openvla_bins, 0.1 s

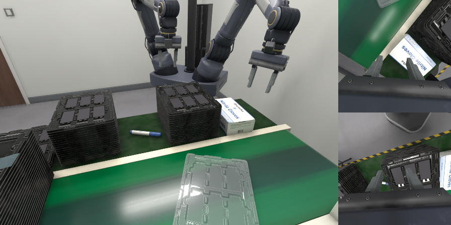R -7 -221 862, -2 88 48, 100 0 5, 55. L 328 -95 691, -13 88 45, -76 -38 53, 56. Camera 1240, -3 -86 -51

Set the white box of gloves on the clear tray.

134 127 128 127 115 122 107 128 130 128 126 130 134 106
